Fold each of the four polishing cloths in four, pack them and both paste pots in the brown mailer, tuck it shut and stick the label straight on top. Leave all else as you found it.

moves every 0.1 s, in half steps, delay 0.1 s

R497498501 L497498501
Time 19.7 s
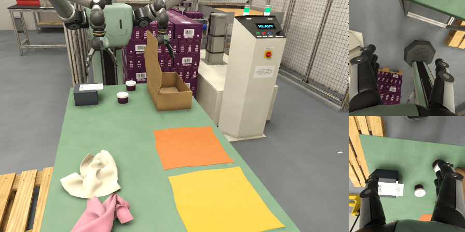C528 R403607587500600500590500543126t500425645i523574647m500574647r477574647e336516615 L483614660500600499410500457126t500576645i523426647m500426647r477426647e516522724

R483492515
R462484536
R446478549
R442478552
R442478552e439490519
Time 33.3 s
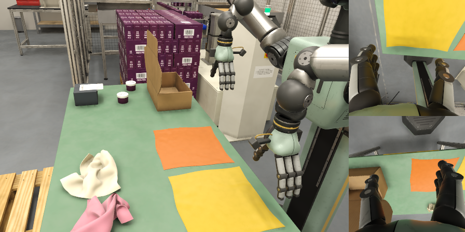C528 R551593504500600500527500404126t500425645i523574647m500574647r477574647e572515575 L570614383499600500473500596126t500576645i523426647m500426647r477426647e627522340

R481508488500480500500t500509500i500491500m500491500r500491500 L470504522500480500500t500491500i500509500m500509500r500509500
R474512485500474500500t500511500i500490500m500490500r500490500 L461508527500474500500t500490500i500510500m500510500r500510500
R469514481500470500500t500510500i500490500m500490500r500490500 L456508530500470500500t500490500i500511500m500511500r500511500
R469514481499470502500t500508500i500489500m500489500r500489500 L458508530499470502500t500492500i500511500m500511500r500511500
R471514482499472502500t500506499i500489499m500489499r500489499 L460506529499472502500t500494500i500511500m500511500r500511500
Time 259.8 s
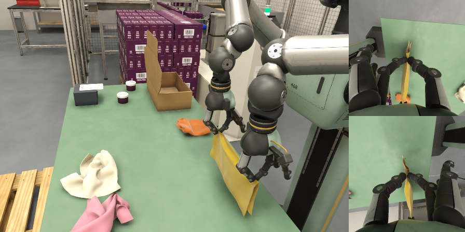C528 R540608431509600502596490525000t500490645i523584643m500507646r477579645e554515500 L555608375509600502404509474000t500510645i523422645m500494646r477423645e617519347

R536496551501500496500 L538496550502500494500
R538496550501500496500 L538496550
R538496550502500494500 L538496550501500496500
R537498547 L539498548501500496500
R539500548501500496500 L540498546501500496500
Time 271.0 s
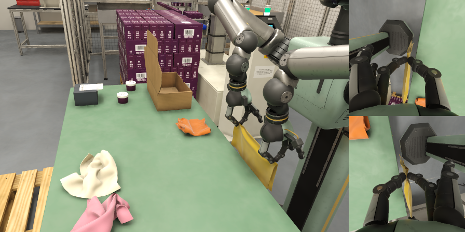C528 R564621463520598506595479525000t500490645i523585643m500507646r477579645e546521529 L580621408520598505405521475000t500510645i523422645m500494646r477423645e609522349

R465504495 L466502493
R466502493 L466502493
R464502492500500500500e501500487 L466502493500500500500
R464502492e500500485 L464502492
R464502492e498502484 L464502492500500500500
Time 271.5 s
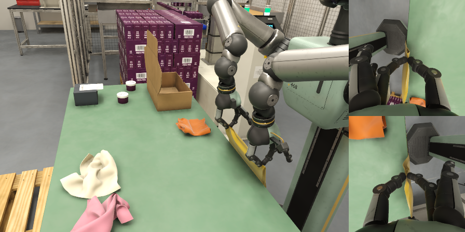C528 R555622461520598506595479525000t500490645i523585643m500507646r477579645e546521527 L571622406520598505406521475000t500510645i523422645m500494646r477423645e605523351

R464504492501500498500e497504481 L464502492
R466504493 L464504492501500498500
R468506494501500498500 L467506491
R469512492501500498500 L469512492499500497500
R469518492501500496500 L471518493500500496500
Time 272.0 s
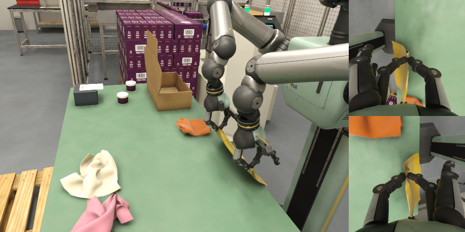C528 R545623459522597506594477525000t500490645i523585643m500507646r477579645e545522522 L561623403522597506406523475000t500510645i523422645m500494646r477423645e600524355

R471522493 L470520494501500496500
R473524493500500496500 L473522493501500496500
R472522495500500496500 L473522493501500496500
R470520494501500496500 L473522493501500496500
R471520493501500496500 L471520493500500496500e469512529
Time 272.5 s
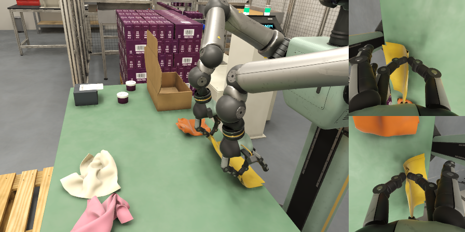C528 R537629456526596507593473525000t500490645i523585643m500507646r477579645e543527516 L552629401526596507407527475000t500510645i523422645m500494646r477423645e593528359

R471520491501500496500 L471520493500500496500e468512532
R473522493501500496500 L471520493501500496500e470514531
R473522493500500494500 L473520493502500494500e469522529
R472522495500500494500 L471520493502500494500e468524532
R473520493502500494500 L473520493501500496500e466524536
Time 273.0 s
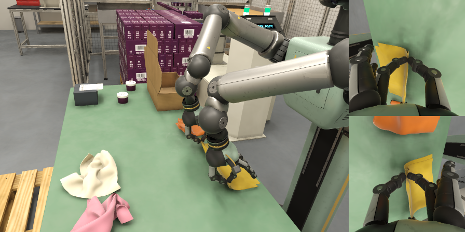C528 R527636454532595508591467524000t500490645i523585643m500508646r477579645e541534506 L543635398532595508409533476000t500510645i523422645m500494646r477423645e584533368

R478516496501500496500 L478516496500500496500
R484510496501500498500 L486510497
R494504500 L494504500500500500500
hold
hold
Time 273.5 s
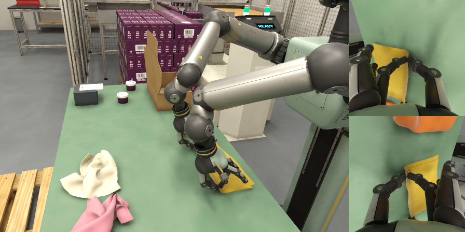C528 R522639452534593509590465524000t500490645i523585642m500508646r477579645e541537501 L538639397534594509410535476000t500510644i523422645m500494646r477423645e580536372

hold
R500498500t500528484i500505497m500462473 L500496500m500538472r500499500
R498496499t500518490i500508495m500473483r500506497 L498494499t500483490i500493497m500527482r500493497
R497494501t500500497i500513490m500496495r500517490 L497492501t500501497i500483490m500503495r500484491
R497492501t500486500i500509493m500514500r500517489 L497492501t500514500i500482489m500484500r500478486
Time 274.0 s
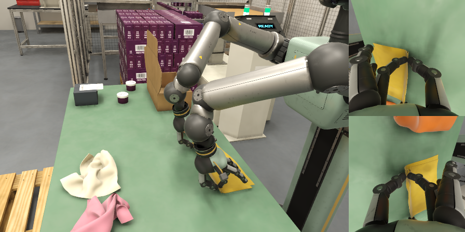C528 R522639452534594509591465524000t500490645i523588641m500508646r477580645e541537501 L538639397534594509409535476000t500510644i523421645m500494647r477421644e580536372

R497492501t500483500i500507495m500517500r500513491 L496494499t500516501i500486490m500481500r500484489
R496494500t500484501i500506495m500518502r500510492 L496494499t500516502i500489491m500480502r500489492
R496494499t500492501i500505496m500508501r500508494 L497494501t500508501i500492494m500491501r500495496
R498494499 L497494501m500498500
R497494501499500502500i500504497 L496494499499500502500m500501500
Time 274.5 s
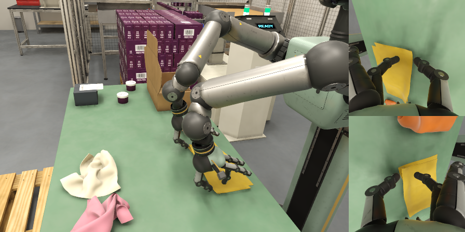C528 R521637452534594509591465524032t500474645i523595636m500525646r477601631e542536500 L536637397534594509409535476032t500525645i523400631m500475646r477398630e580535374

R497494501t500501500i500504497m500499500 L498494499
R499496502499500502500t500501500i500504497r500501499 L500496500r500499499
Ri500504496
R502498501i500504496
Lr500498498
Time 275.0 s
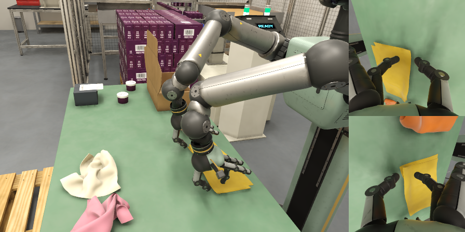C528 R520636452533594509591466524032t500474645i523600632m500524646r477601630e542536500 L535636396533594509409534476032t500526645i523397629m500476646r477399631e580535374

hold
Lt500499500
R501490503499500502500 L502490501499500504500
R497474503498500506500 L502476501499500508500
R497456503497502512500 L500458496497498512500
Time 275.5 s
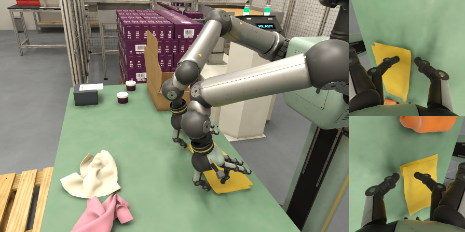C528 R519636452533594509591466524032t500474645i523602629m500524646r477601630e542535500 L535636396533594508409534476032t500526645i523397629m500476646r477399631e580534374

R500444500497506518500 L497446492496494516500
R504444500497516518500 L493444484495488517500
R510454496498526516500 L488450476498480516500
R516464491499530513500 L480458468499474514500
R522470487500532511500 L476464462499472513500
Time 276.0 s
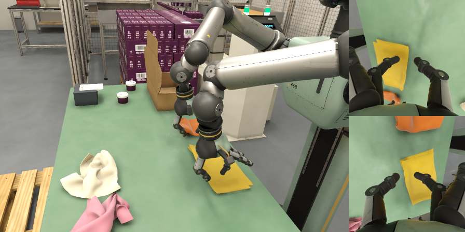C528 R520623451519598504597480514032t500474645i523602629m500524646r477601630e544526510 L533623393518598508408520467031t500525645i523397629m500476646r477399631e589527366

R527478485500534511500 L475468460499472513500
R527482485497532512500 L473470459499472514500
R527486487498532510500 L471472460499470514500
R525492486501534507500 L468478466499470514500
R523496486502534505500 L467482470499472513500
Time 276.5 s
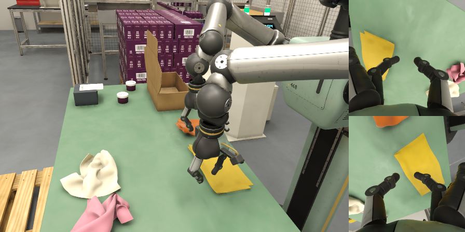C528 R526618447508600498598492480032t500475645i523602629m500524646r477601630e544525516 L524614380502599510420507440031t500525645i523397629m500476646r477399631e596526358

R523498486501534503500 L466484471502472512500
R523498486501534503500 L467484474503470510500
R522496487503534503500 L466486478503470510500
R522496487503534503500 L463486479502470512500
R524498484501534503500e503498482 L461488478502470512500
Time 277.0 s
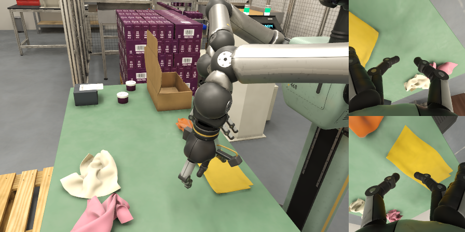C528 R531617443504600499588496452032t500475645i523602629m500524646r477601630e544526514 L515610373490599511437502422031t500525645i523397629m500476646r477399631e597528356

R524498484501534503500e511488478 L460490477503470510500
R521496485500532504500e511488478 L460492482504472510500
R520498487501530503500e506496481 L463494485503474510500
R514498491501524503500e500504483 L472496489501480509500
R509500495501514503500 L483496495500488506500
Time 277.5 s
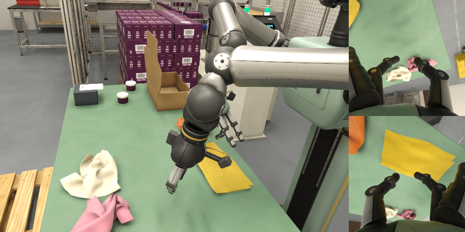C528 R537617438501600500569499428032t500475645i523602629m500524646r477601630e546524509 L503608367478597510460501408031t500525645i523397629m500476646r477399631e595531356

L494498500
R504498501
L503498503500500500500
hold
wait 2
Rt500493502i500496503m500507502r500498501
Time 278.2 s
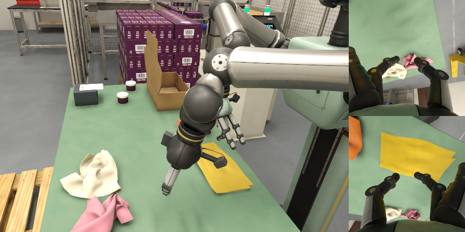C528 R538617437499600500564501424032t500475645i523602629m500524646r477601630e546524508 L500608366476597509466500406031t500525645i523397629m500476646r477399631e594532356

Rt500476505i500487510m500523504r500489508
Rt500460503i500478515m500535503r500484511
Rt500460499i500476514m500542498r500480511
Rt500468495r500488506
Rm500517496r500496501
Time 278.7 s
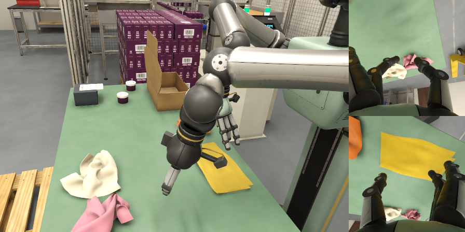C528 R538617437499600500564500424108t500438649i523580644m500563650r477578646e546524508 L501608366476597509465500406031t500525645i523397629m500476646r477399631e594532356

Rr500502498
Rr500504497
R501498503500502500500t500499499i500497501m500499500r500499498
R502498501t500504500i500494501m500495500r500496498
R503500497500504500500t500508500i500491501m500492500r500492498
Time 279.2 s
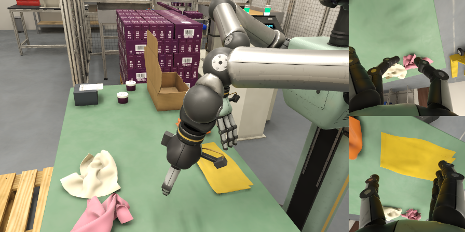C528 R538617437499600500564501423126t500426645i523573647m500573647r477571649e546524508 L501608366476597509465500406031t500525645i523397629m500476646r477399631e594532356

R506502496500508500500t500510500i500489500m500490500r500492498
R506504496500508500500t500510499i500490499m500490499r500492498
R504506495500508500500t500508499i500490499m500489499r500492499
R505506493498510499500t500507499i500490499m500489499r500491499
R505508493498510499500t500506500i500490500m500489500r500490500
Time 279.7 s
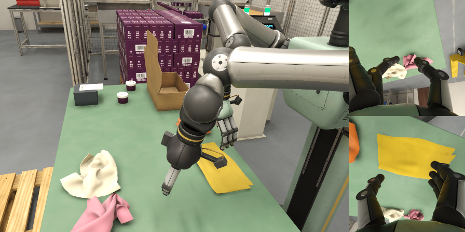C528 R538618435500600500558500419100t500439645i523557647m500556646r477558647e546525506 L501608366476597509465500406031t500525645i523397629m500476646r477399631e594532356

R504510495500510500500t500506499i500489500m500489500r500489500
R504512495500510500500t500507499i500489500m500489500r500489500
R505512493500510500500t500508499i500488500m500489500r500488500
R507512494500510500500t500509500i500488500m500489500r500488500
R506512496500510500500t500510500i500495500m500495500r500495500
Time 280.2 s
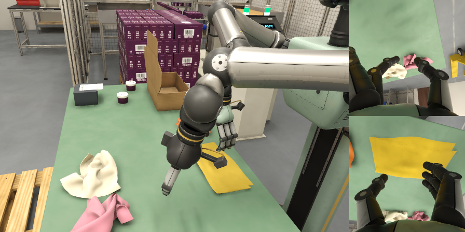C528 R539622433500600500550500414074t500448644i523541646m500540646r477542646e545528504 L500608366476597509465500406031t500525645i523397629m500476646r477399631e594532356

R504514495500510500500t500510500i500495500m500495500r500495500
R504514495499508502500t500510500r500496500
R505514493499508502500t500510500
R507516494498510499500t500507500i500496500m500496500r500496500
R505520493498510499500t500501500i500499500m500499500r500499500
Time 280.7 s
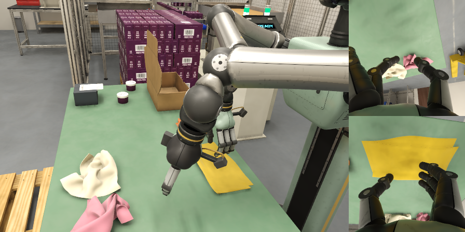C528 R540626430500600500542500409055t500461645i523535646m500534646r477534646e544531501 L501608366476597509465500406031t500525645i523397629m500476646r477399631e594532356

R505522493500508500500t500502500
R505522493500508500500
R504522495500508500500
R503524497500506500500
R504524500500506500500
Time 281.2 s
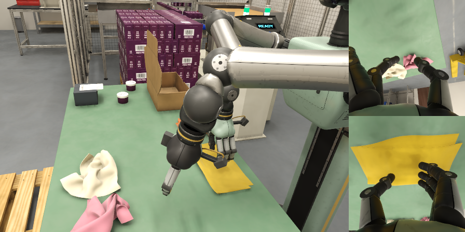C528 R541632428500600500535500406052t500464645i523534646m500533646r477533646e543536498 L501608366476597509465500406031t500525645i523397629m500476646r477399631e594532356

R504524501e498512495
R501524503
R501518503
R501512503
R501506503
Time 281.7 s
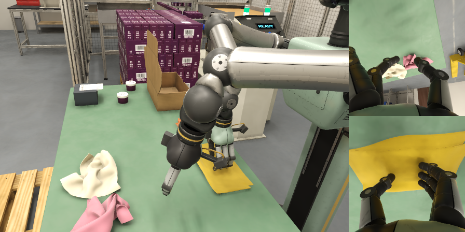C528 R541639428500600501533501406052t500464645i523534646m500533646r477534646e542539496 L501608366476597509465500406031t500525645i523397629m500476646r477399631e594532356

hold
hold
hold
R501502503
R501506503
R502508501
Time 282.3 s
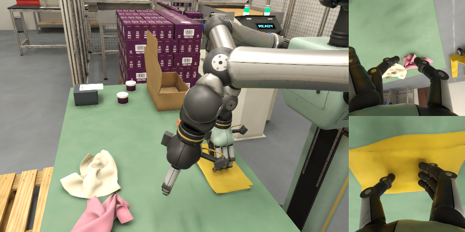C528 R541640428500600501533500406052t500464645i523534646m500533646r477534646e542541496 L501608366476597509465500406031t500525645i523397629m500476646r477399631e594532356

R502508501
R501506503
R501506503
hold
Rm500501500 L501498503
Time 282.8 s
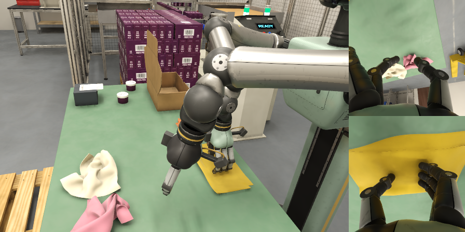C528 R541641428500600500533500406052t500464645i523533646m500533646r477533646e542541496 L501608366475597509465500406031t500525645i523397629m500476646r477399631e594532356

Rt500501500
Rm500501501
Rt500502500i500499500m500499500r500499500
Rt500505500i500495500m500496500r500495500
Rm500495500
hold
R502506505t500505500i500495500m500496500r500495500
Rm500496500
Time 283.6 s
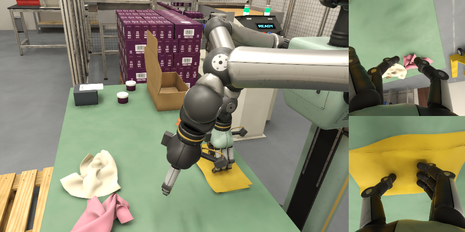C528 R541641428500600500533500406044t500467645i523530646m500529646r477530646e542541496 L501608366476597509465500406031t500525645i523397629m500476646r477399631e594532356

Rt500505500i500496500m500496500r500496500
Ri500496500m500496500r500496500
Rt500504500i500496500m500496500r500496500
Rt500504500i500496500m500496500r500496500
Rt500504500i500496500m500496500r500496500
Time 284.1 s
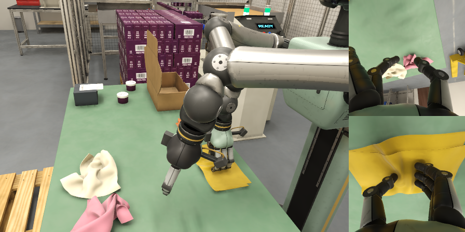C528 R541641428500600501533501406035t500471645i523524646m500523646r477523646e542541496 L501608366475597509465500406031t500525645i523397629m500476646r477399631e594532356

Rt500504500i500496500m500496500r500496500
Rt500504500i500496500m500496500r500496500
Rt500504500i500496500m500496500r500496500
Rt500504500i500496500m500496500r500496500
Rt500504501i500496501m500496501r500496501
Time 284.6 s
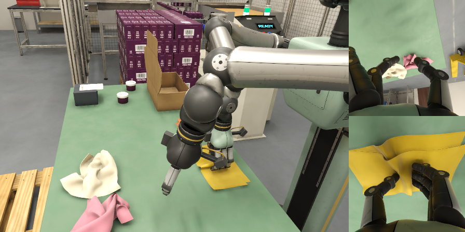C528 R541641428500600501533501406026t500474645i523519646m500518646r477519646e542541496 L501608366475597509465500406031t500525645i523397629m500476646r477399631e594532356

Rt500504501i500496501m500496501r500496501
Rt500504500i500496500m500496500r500496500
Rt500505500i500495500m500495500r500495500
Rt500505500i500495500m500495500r500495500
Rt500505500i500495500m500495500r500495500
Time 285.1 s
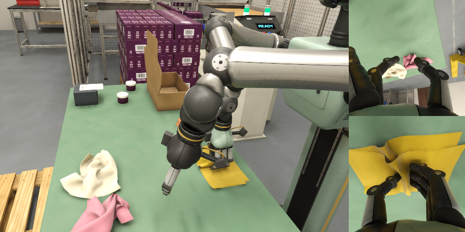C528 R541641428500600501533501406015t500479645i523513647m500512647r477512647e542541496 L501608366475597509465500406031t500525645i523397629m500476646r477399631e594532356

Rt500505500i500495500m500495500r500495500
Rt500505500i500495500m500495500r500495500
Rt500505500i500495500m500495500r500495500
Rt500505500i500495500m500495500r500495500
Rt500505500i500495500m500495500r500495500
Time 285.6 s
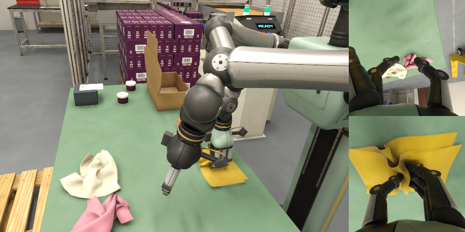C528 R541641428500600500533500406004t500485645i523507647m500507647r477506647e542541496 L501608366475597509466500406031t500525645i523397629m500476646r477399631e594532356

Rt500499500i500495500m500494500r500495500
Rt500505498i500497499m500496498r500497499
Rt500516493i500492496m500490496r500492496
Rt500526487i500488493m500486493r500488493
Rt500528485i500487493m500484492r500487493
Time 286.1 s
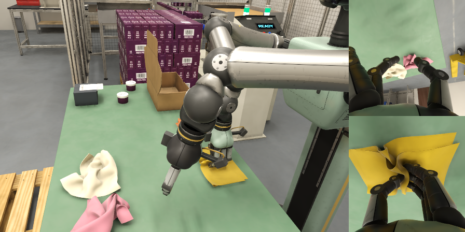C528 R541641428500600500533500406000t500487644i523500645m500505647r477499645e542541496 L501608366475597509465500406031t500525645i523397629m500476646r477399631e594532356

Ri500491495r500491495
hold
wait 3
Ri500510503r500509502
hold
Ri500510503r500509502
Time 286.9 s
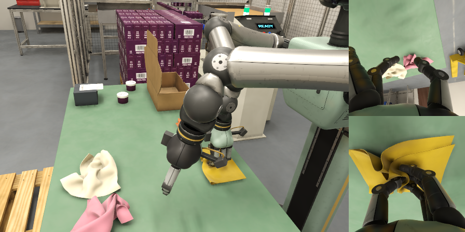C528 R541641428500600500533500406000t500490644i523498643m500507647r477498643e542541496 L501608366475597509465500406031t500525645i523397629m500476646r477399631e594532356

Ri500511503r500511503
Ri500511503r500511503
Ri500510502r500510502
Rr500506501
hold
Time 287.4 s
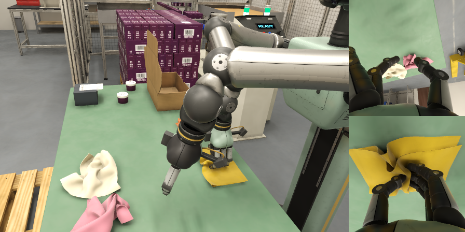C528 R541641428500600500533500406000t500490644i523511646m500508647r477511646e542541496 L501608366475597509465500406031t500525645i523397629m500476646r477399631e594532356

hold
R502492501
R502480501
R501470503
R503466503
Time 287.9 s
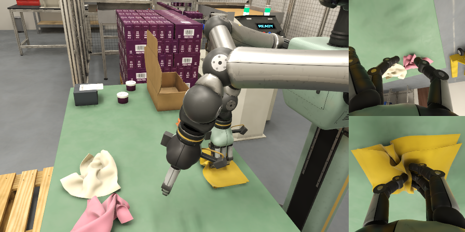C528 R541639428500600501533500406000t500495642i523513646m500511649r477513646e542540496 L500608366476597509465500406031t500525645i523397629m500476646r477399631e594532356

R503466503
R501470503
R501480503
hold
hold
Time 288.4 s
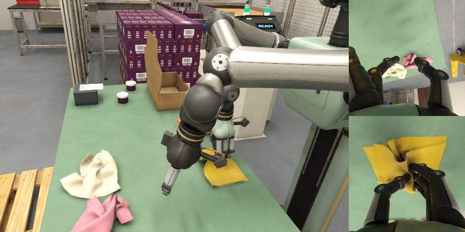C528 R541632428500600500533500406000t500499639i523513646m500513650r477513646e543536498 L500608366476597509466500406031t500525645i523397629m500476646r477399631e594532356

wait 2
R501500503t500492503i500499500m500495495r500499500
R501502503t500479507i500502500m500503496r500503500
R501504503t500472507i500506500m500507495r500506500
R501504503t500469504i500510500m500513496r500509500
R502504501t500484501i500511500m500513500r500511500
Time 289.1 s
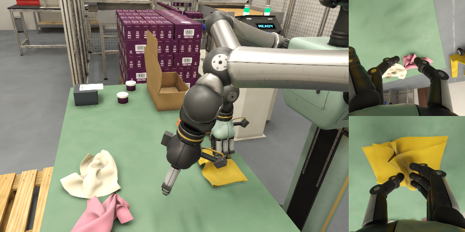C528 R541633428500600501533500406024t500477646i523518646m500518645r477518646e543537497 L500608366476597509465500406031t500525645i523397629m500476646r477399631e594532356

R502506501t500491499i500512500m500512502r500512500
R503506503t500495499i500512500m500511502r500512500
R503504503t500493499i500512500m500511501r500512500
R501504503t500490500i500512500m500511500r500512500
R501504503t500488500i500512500m500512500r500512500
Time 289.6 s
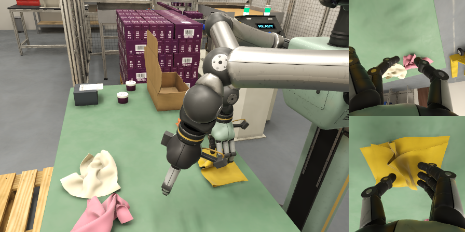C528 R541634428500600501533500406051t500465645i523533646m500534646r477533647e542538497 L500608366476597509465500406031t500525645i523397629m500476646r477399631e594532356

R501504503t500490500i500510500m500510500r500510500
R501504503t500493500
R501504503e501500498
R501504503e501498498
R501504503
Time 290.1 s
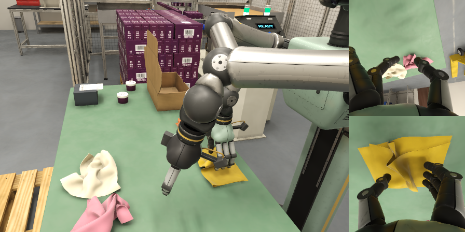C528 R541636428500600500533500406073t500454645i523545646m500545646r477544647e542538497 L500608366476597509465500406031t500525645i523397629m500476646r477399631e594532356

R503506503
R501506503
R500504504
R500504504
R503504503
